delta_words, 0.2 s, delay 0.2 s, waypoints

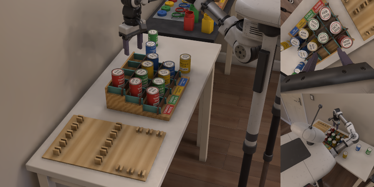R -55 815 1492, -1 100 0, -72 0 -70, 64. Base. Camera 1056, -2 57 82, 100 3 0

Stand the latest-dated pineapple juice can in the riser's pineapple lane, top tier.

R right 42 up 6 away 34 tipaway 0 B500500500
